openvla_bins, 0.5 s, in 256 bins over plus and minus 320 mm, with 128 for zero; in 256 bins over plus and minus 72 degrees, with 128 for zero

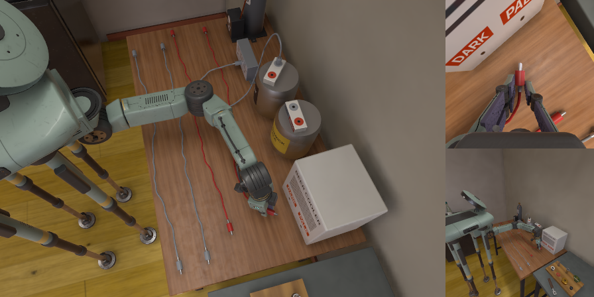R 143 202 1058, 22 51 83, -39 83 -40, 18. Base. Camera 1100, -1 -43 -90

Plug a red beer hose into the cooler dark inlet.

132 124 132 128 102 73 19 128 128 128
